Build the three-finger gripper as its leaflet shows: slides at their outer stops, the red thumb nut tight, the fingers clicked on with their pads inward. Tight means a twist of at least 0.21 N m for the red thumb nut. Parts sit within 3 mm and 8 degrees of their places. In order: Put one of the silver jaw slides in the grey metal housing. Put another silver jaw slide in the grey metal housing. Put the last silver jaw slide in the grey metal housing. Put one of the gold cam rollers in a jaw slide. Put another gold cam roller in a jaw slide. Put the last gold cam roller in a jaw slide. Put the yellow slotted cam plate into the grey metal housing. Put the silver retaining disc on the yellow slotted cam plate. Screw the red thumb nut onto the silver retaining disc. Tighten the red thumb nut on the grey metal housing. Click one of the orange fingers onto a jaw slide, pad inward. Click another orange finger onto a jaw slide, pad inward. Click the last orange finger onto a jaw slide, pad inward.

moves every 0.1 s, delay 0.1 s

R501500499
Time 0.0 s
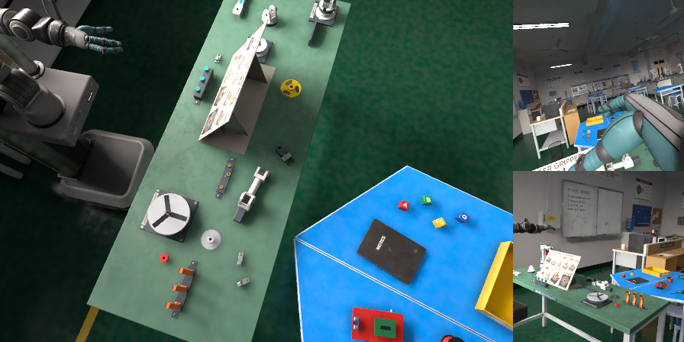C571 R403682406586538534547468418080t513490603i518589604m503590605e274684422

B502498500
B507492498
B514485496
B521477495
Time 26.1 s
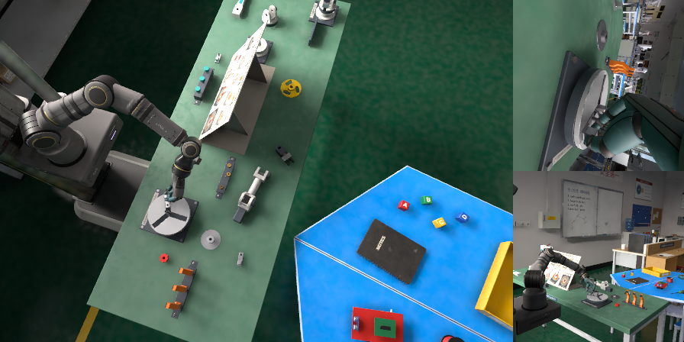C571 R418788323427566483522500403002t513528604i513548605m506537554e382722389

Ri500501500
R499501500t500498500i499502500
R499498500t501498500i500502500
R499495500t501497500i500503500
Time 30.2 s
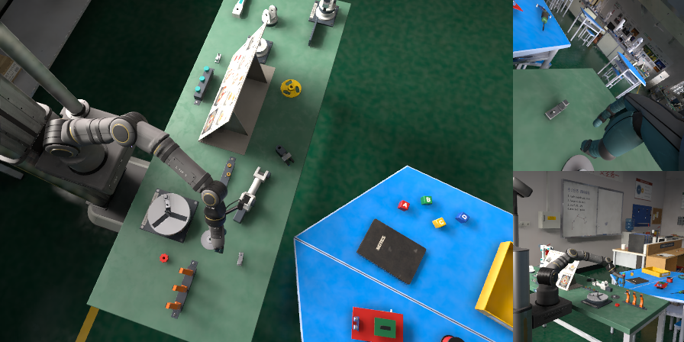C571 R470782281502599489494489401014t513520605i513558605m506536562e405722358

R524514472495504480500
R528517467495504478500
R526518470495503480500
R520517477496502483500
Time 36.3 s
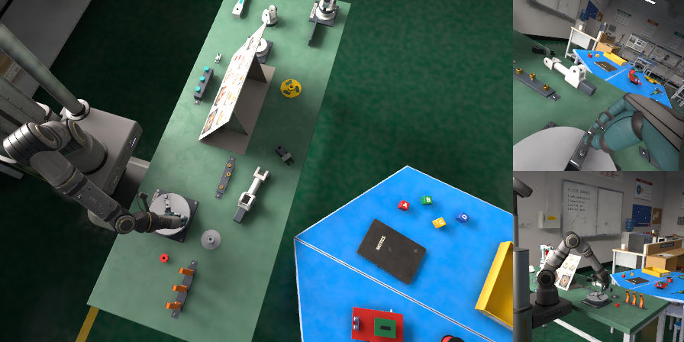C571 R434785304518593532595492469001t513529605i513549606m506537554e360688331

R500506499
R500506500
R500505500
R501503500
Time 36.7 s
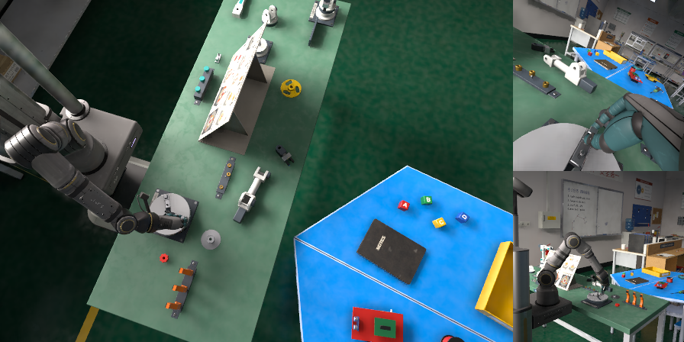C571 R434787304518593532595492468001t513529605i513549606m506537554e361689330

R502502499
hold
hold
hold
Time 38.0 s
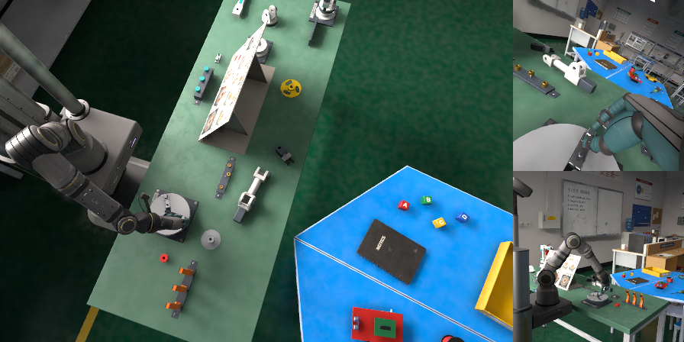C571 R434787303518593532595492468008t513524605i513553606m506537554e361689330

R504484527498489500500t500499500i500502500
R507485544497485500500m499500504
R508488556496484500500m499499504
R509491563496484500500
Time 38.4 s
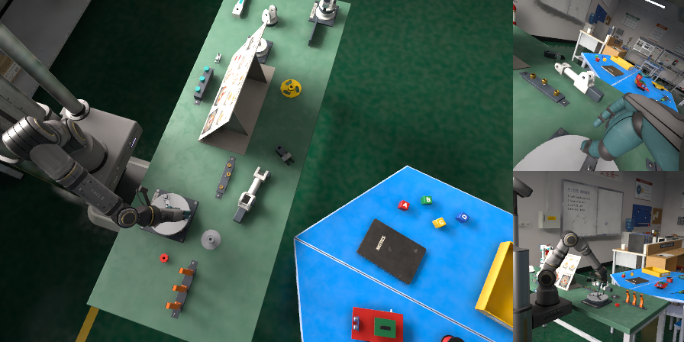C571 R435781311515594532597492478015t513520605i513558605m506537558e360686335

R509493566496484500500m500500502
R509494566497484499500
R509494566497483499500
R509494566497484499500m500500501
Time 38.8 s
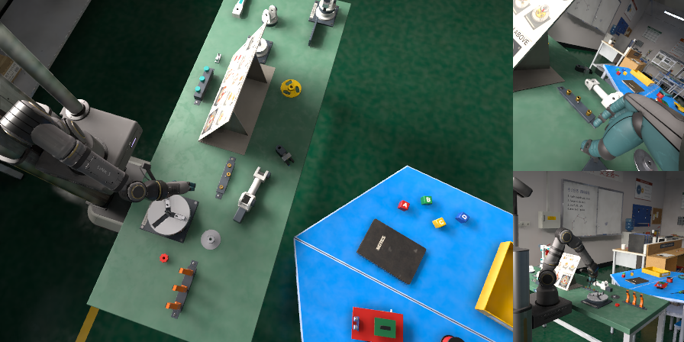C571 R438779334510595529600491498014t513520605i513559605m505537562e359682344

R509495566497484499500
R509495566497484499500
R509495566497484498500
R509494566497484498500
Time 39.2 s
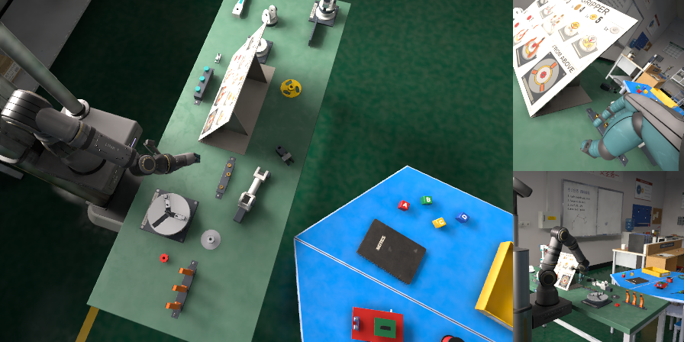C571 R441777357505596527598490518014t513520605i513559605m505536562e359681350

R509494566498484498500e508502503
R509495566498483498500
R509495566498484497500
R509494566498484497500
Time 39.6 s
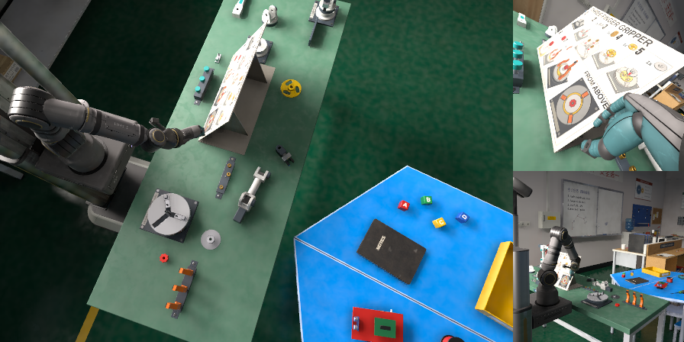C571 R444775380502597524592489537014t513520605i513559605m505536562e362682352

R508494566498484497500
R509494566498484497500
R509494566498484497500
R509494566498484497500
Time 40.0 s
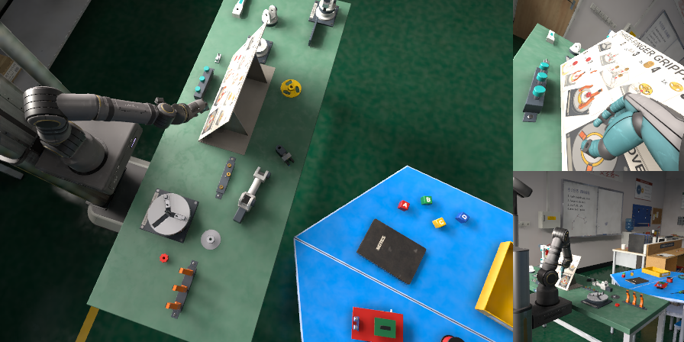C571 R447774403501598521583487554014t513520605i513559605m505536562e369684355

R509494565498484497500
R509496566498484496500
R509499566499484496500
R508503566499484496500
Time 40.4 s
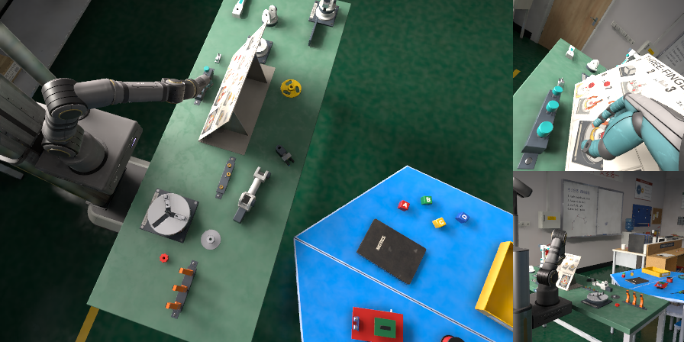C571 R451772426500598518570487570014t513520605i513559605m505536562e377688363

R508508565499484496500
R508514563499484496500
R508520561500484496500e523536540
R508526557500484496500e521541541
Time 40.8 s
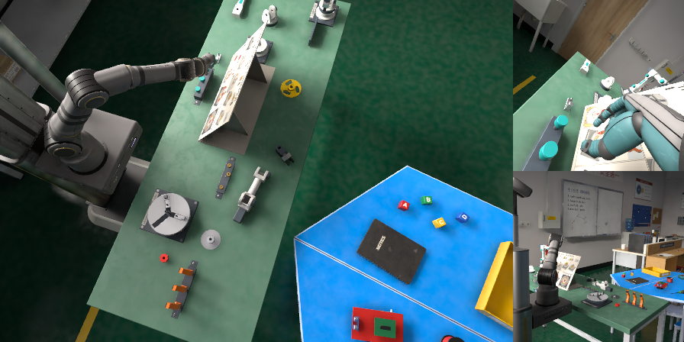C571 R454775449501599516555486583014t513520605i513559605m505536562e386696376

R507530553500484496500
R506530544500484496500
R505527534501485495500e513544526
R504520524501486496500
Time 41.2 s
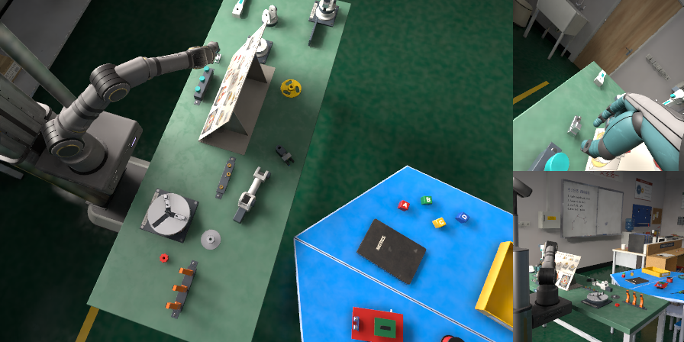C571 R456784469502599515537485592014t513520605i513559605m505536562e393712389

R502514516501489497500
R502507508501493498500
hold
hold
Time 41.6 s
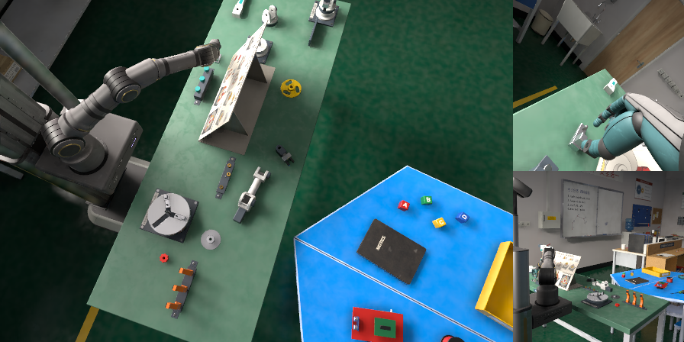C571 R457790476503599516522484596014t513520605i513559605m505536562e395723395

hold
R499508499t500504500i500497500
R499516499t500506500i500495500
R499518498t500506500i500495500
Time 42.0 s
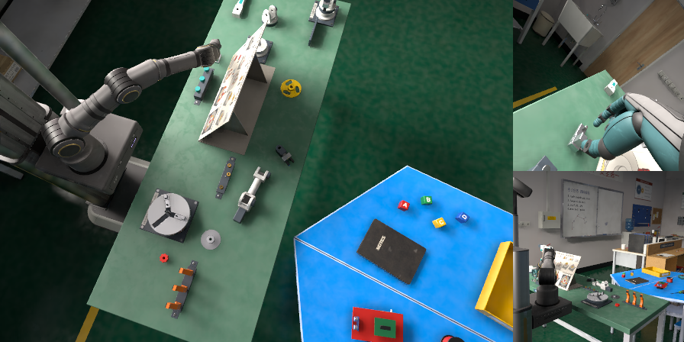C571 R457791476504598517522483596014t513521605i513558605m505536562e396723395

R500513498t500506500i500495500
Rt500506500i501495500
Rt500506500i501495500
Rt500506500i501494500
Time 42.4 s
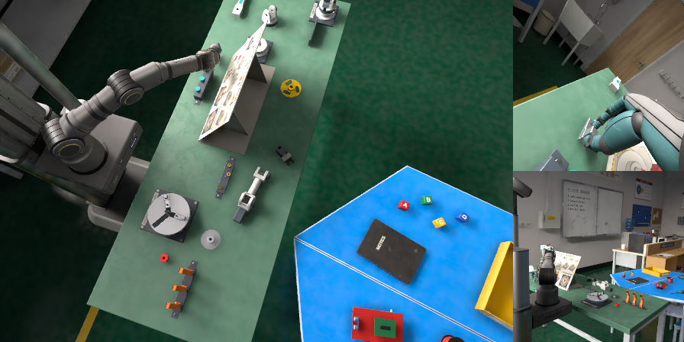C571 R457796476504599517522483596004t513528605i513552606m505536562e397726395

Rt500504499i500497499
Rt501507497i501493497m500500498
Ri501493497m500500497
R500497500t500510497i501490497
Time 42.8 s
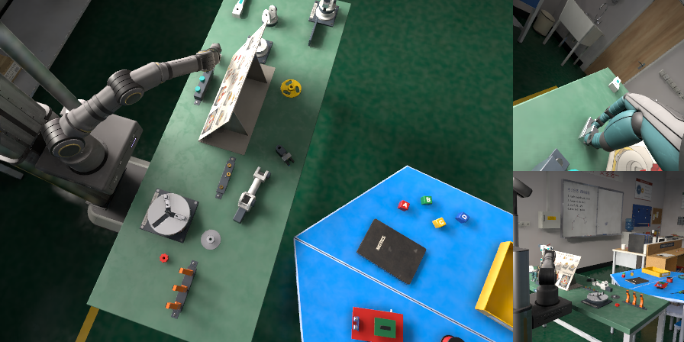C571 R457796476504598517522483596001t513530605i513551606m505537562e397726395

R500495500i501491498m500500497
R500495499m500500497
hold
hold
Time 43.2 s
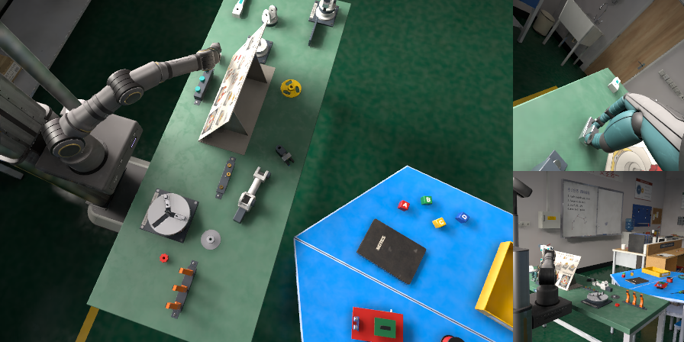C571 R457795476504598517522483596001t512530605i513550606m505537558e396725395

Rt501509497m500500497
hold
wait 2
R499498499
hold
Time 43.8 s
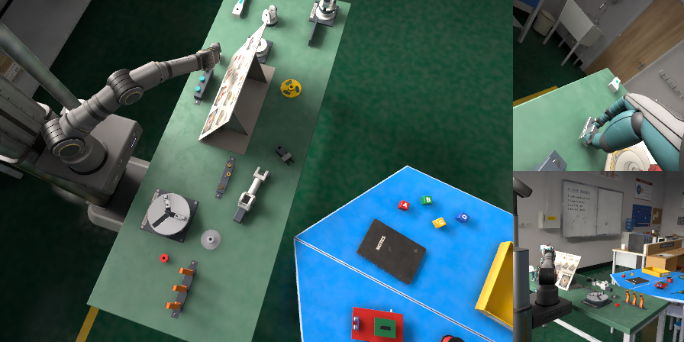C571 R457795476504598517522483596001t512530605i513550606m505537555e396725395

hold
hold
R500482498500502500500
R499464494500503500500
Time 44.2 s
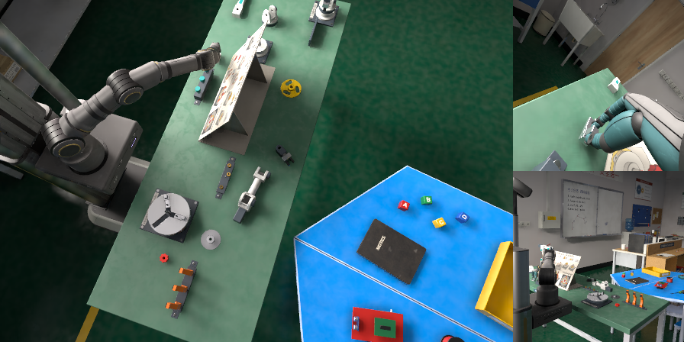C571 R457795476504599517522483596001t512530605i513550606m505537555e396725395

R495452480500505500500
R490454464500505500500
R486464449500505500500e483444461
R484474440500505500500e482450456
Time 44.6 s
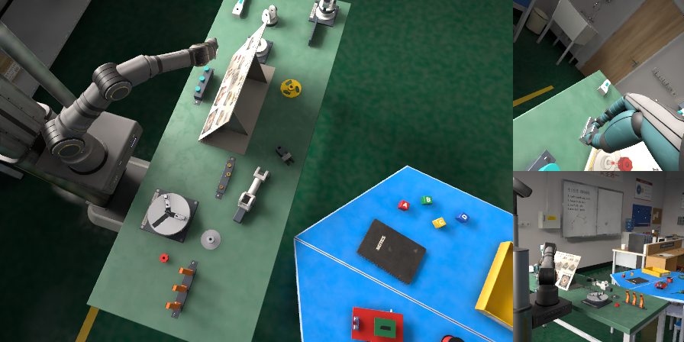C571 R455780468505598517527482595001t512530605i513550606m505537555e392712391

R482484435500505500500e481457455
R482490433499505501500e478464458
R482493433499505501500t502509497m500501499
R482495433499505501500
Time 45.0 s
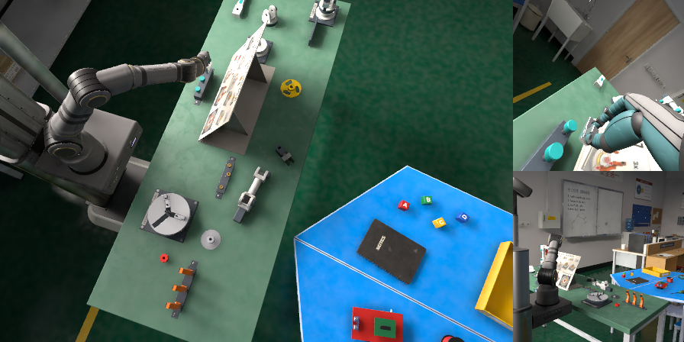C571 R449775446507598517533482593001t512530605i513550606m505537555e386696375

R482495432500505501500
R481495432500505501500
R482495432500506500500
R482495433500506500500
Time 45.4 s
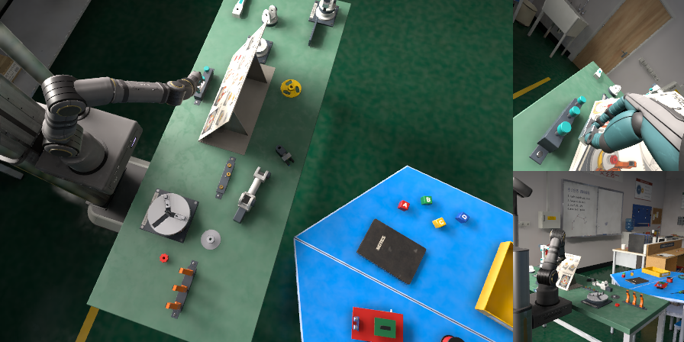C571 R443773423507598516539482590001t513530605i513550606m505538554e376687364

R482495433500505501500
R482495433500505501500
R482495433499505501500
R483495432499505501500
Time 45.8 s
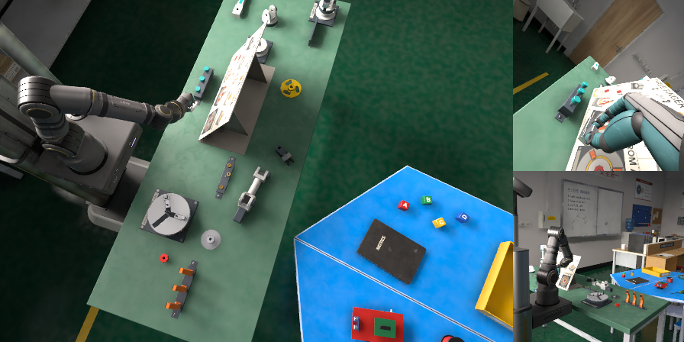C571 R436771401509598516545482587001t513530605i513550606m505538554e364682360

R483495432499505501500
R483495432500505501500
R482495433500505500500
R482495433500505500500
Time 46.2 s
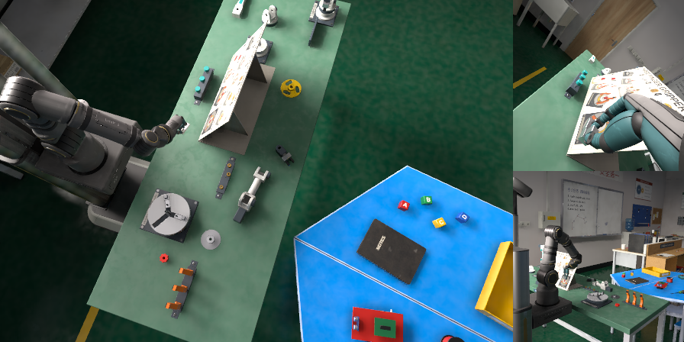C571 R430769377509598515551482584001t513530605i513550606m505538554e355680358

R482495433500506501500
R483495432500506501500
R483495432500505501500
R483495432500505501500
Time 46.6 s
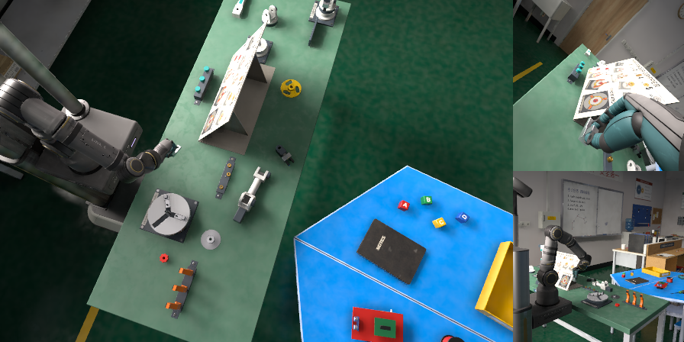C571 R424767355511598515557482580001t513530605i513550606m505538554e352679356

R482495432499505501500
R482495432499506500500
R482496432499506500500
R483498433500505500500
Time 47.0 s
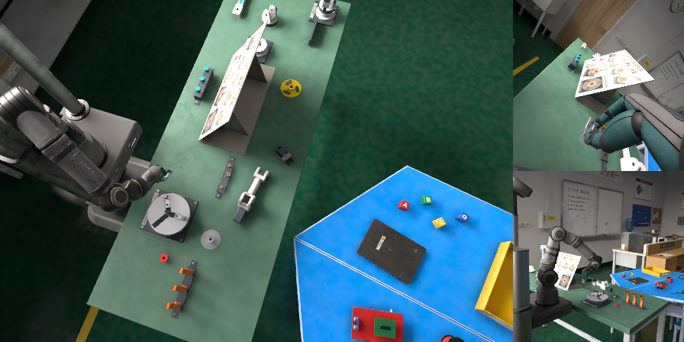C571 R418766331511598514562482577001t513530605i513550606m505538554e354680351

R483502433500505501500
R483509435500505501500
R485522443500506500500
R488534454499506500500e514519464
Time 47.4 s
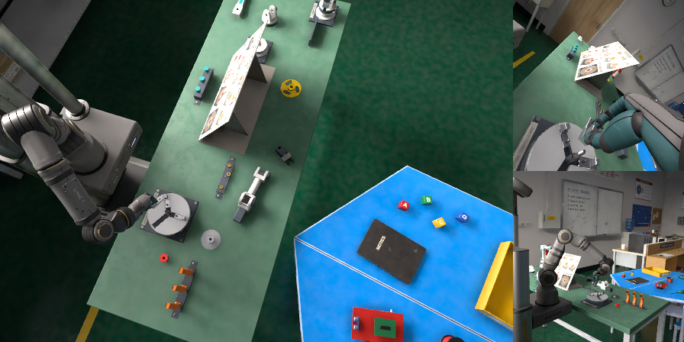C571 R412767309512598513566482573001t513530605i513550606m505538554e360684341

R493539471499506500500
R496536485499505500500
R499528496500505500500
R500520499499504500500
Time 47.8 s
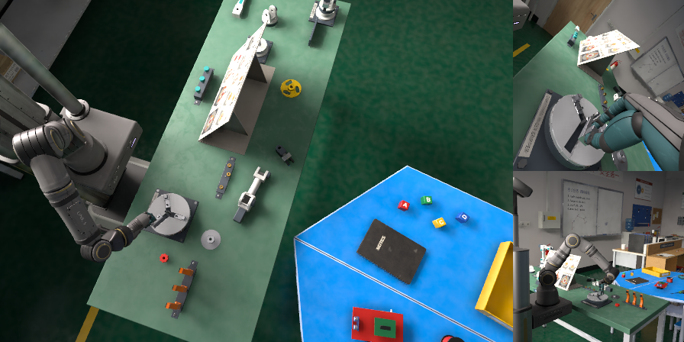C571 R409780299513598512571482568001t513530605i513550606m505538554e364690331

R500512500
hold
R500501500500501500500
hold
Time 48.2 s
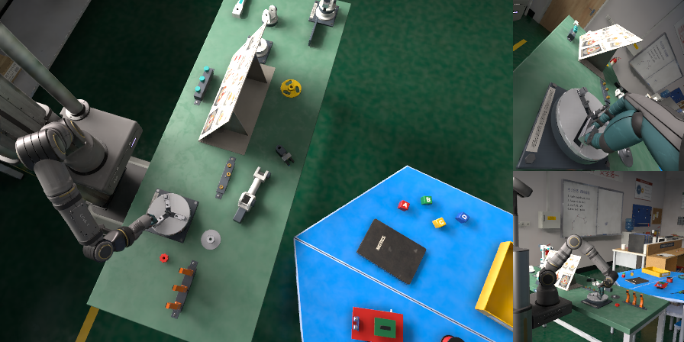C571 R409784299513598511573483566001t513530605i513550606m505538554e365691329

hold
hold
hold
R501500501
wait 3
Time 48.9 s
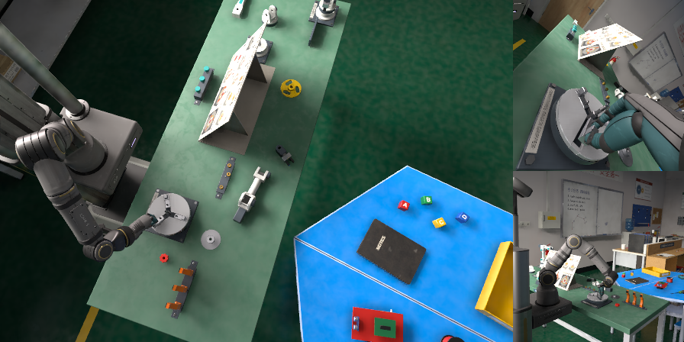C571 R409784299513598511573482566001t513530605i513550606m505538554e365691329

R501503500500499501500
R501506500500498501500
R501509499
R500509499
R500507499
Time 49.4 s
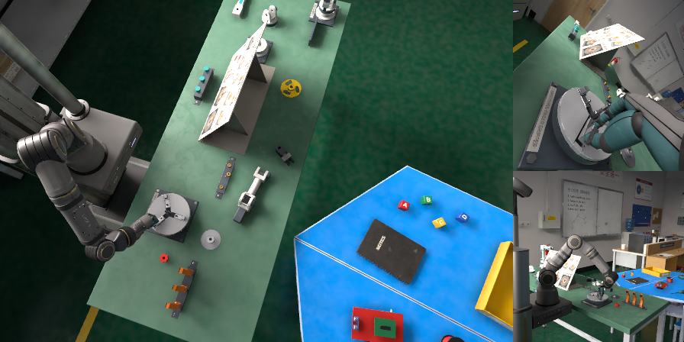C571 R409786299512599512572483567001t513530605i513550606m505538554e366692328

R500505500
R499503500
R499502499t500508498i501490497
R499500499
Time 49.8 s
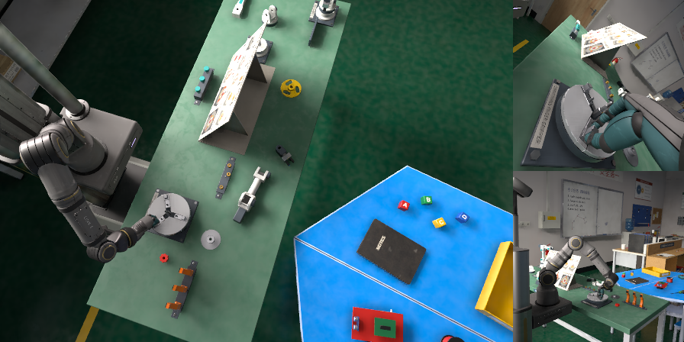C571 R409788299512599512572483567001t513530605i513550606m505538554e367693327

hold
hold
hold
R500501500t501505499i501495499
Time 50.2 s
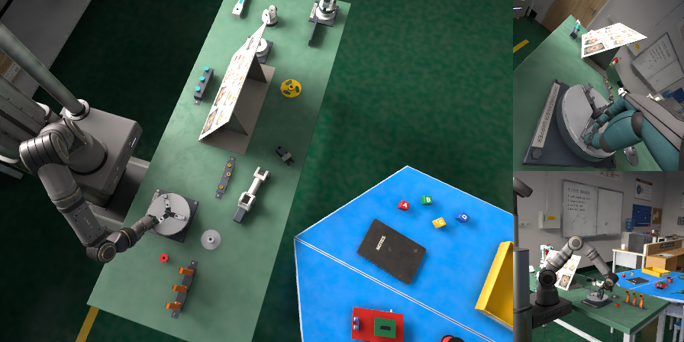C571 R409788298512599512572483567001t513530605i513550606m505538554e367693327

Rt501500500i500499500
Rt500499500i500501500
Rt500498500i500501500
R500499499t500497500i500502500
R500496499t500497500i500503500
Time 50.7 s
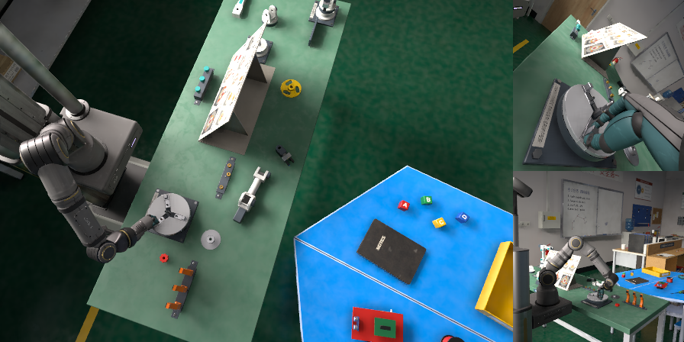C571 R409788299512599512572483567004t513528605i513552606m505538554e367693327

R500491500t500491499i500508499m500500502
R501485501499499500500m500498504
R505477504497496499500t500495499i500504499m500498504
R511469508494493497500m500500505
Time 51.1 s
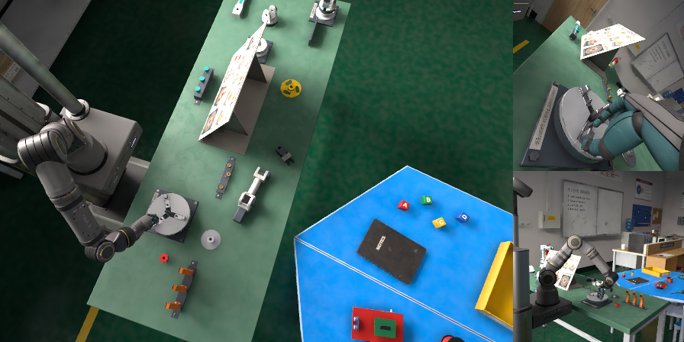C571 R409785299512599511572483567014t513521605i513559605m505537557e366692328

R522464518493491496500m500500505
R533465527492490496500
R543476535492489496500m500500502
R549490539492489496500
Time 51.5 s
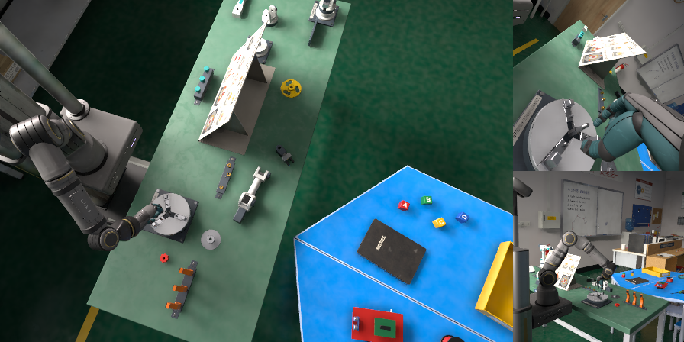C571 R417773305515599504564487576014t513520604i513559605m505536562e364687336

R551503541493489495500
R552510541493489494500
R551515541493489494500
R551517541493489494500
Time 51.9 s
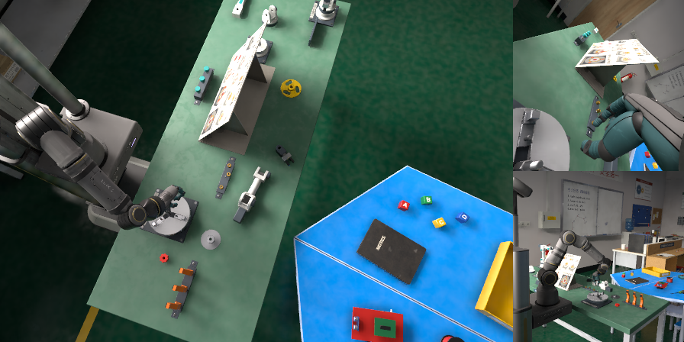C571 R435774319521598497552491585014t513520604i513559605m505536562e367686341

R551518541494489494500
R550519541494489493500
R550520540494489493500
R549521539494489493500
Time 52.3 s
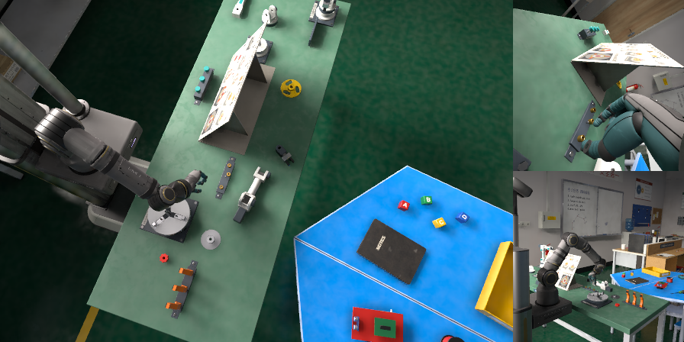C571 R453780333528596493540495592014t513520604i513559605m505536562e375690342

R545521536494489493500
R539522531495489492500
R528521522495490493500e520519496
R517519513496492494500e514515494
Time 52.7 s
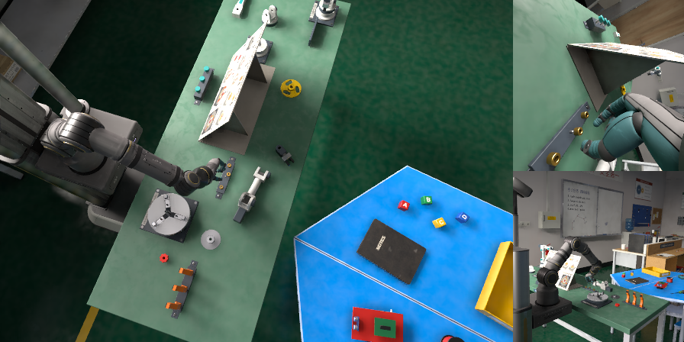C571 R468787345537593491526498596014t513520604i513559605m505536562e386697343

R508512505498495496500e507509495
hold
hold
hold
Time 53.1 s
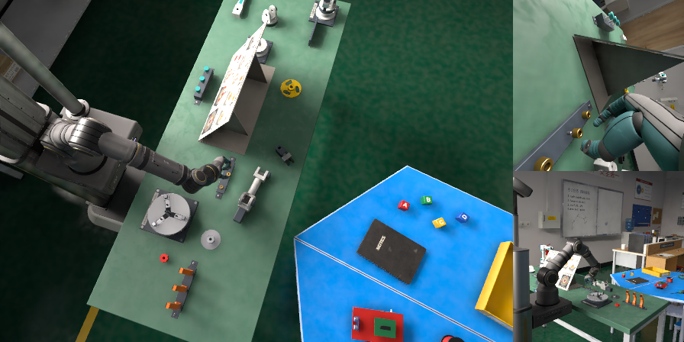C571 R472791348541591491521500598014t513520604i513559605m505536562e389701342

hold
hold
hold
R499500499
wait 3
R500508499t500502500i500498500
R500516499t500504500i500496500
R500519499
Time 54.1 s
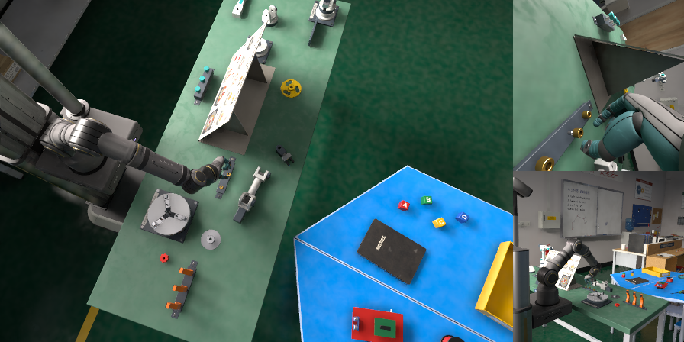C571 R472792347541591491521500598014t513520604i513558605m505536562e389701341

R500514499t500504500i500496500
Rt500503500i500496500
R500502500t500503500i500496500
Rt500503500i500496500
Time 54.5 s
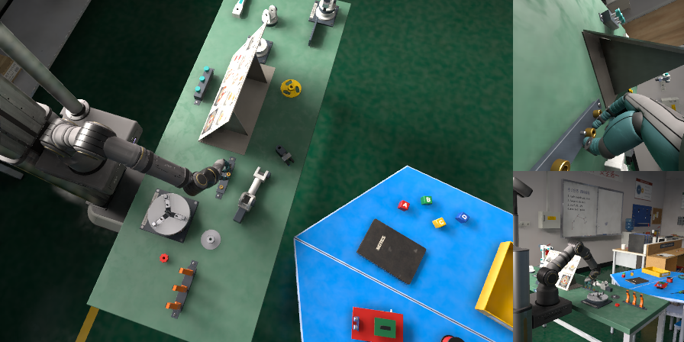C571 R472797347541591491521500598007t513525604i513554605m505536562e391704340

R500500500t499503500i500496500
Rt499504500i500495500
R500499499t500502499i500497499
R500493499t501504499i501495498m500500498
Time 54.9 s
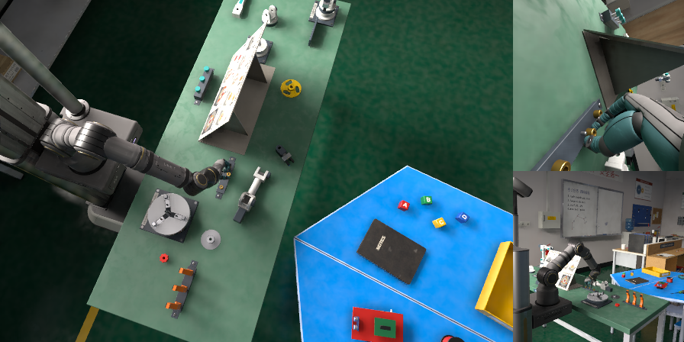C571 R472798347541591491521500598004t513527605i513551606m505536562e391704340

R498485498500501500500m500500497
R487476492500504500500t501507499i501494499
R473472485500509500500m500500497
R460473477500512500500m500500497
